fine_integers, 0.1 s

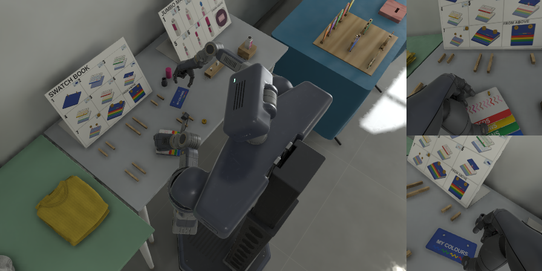R 559 -306 870, -12 33 -94, 94 34 0, 31, tips 15 15 124, 15 79 126, 6 44 74, -10 41 66, -22 39 60. L 426 -38 830, 22 -32 -92, -82 -57 1, 38, tips 15 -10 124, 15 -83 126, 6 -44 74, -10 -40 66, -22 -40 59. Base. Camera -141 498 2226, 28 -41 -87, -77 -63 5
55853,-30551,87036,-16314,-23211,-2941,3120,1480,1505,12409,1487,7898,12565,617,4352,7445,-979,4054,6584,-2162,3871,5986,42632,-3779,83017,25786,-13396,5217,3785,1496,-1030,12430,1525,-8268,12569,631,-4361,7431,-1013,-4040,6607,-2151,-3951,5881,0,0,0

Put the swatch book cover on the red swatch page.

55841,-30559,87043,-16316,-23213,-2937,3146,1456,1463,12470,1480,7918,12565,618,4353,7457,-982,4059,6590,-2059,3946,5940,42621,-3859,84268,25781,-13399,5225,3773,1498,-1019,12433,1532,-8185,12527,632,-4318,7409,-1017,-4060,6603,-2156,-3966,5861,-11,-21,0
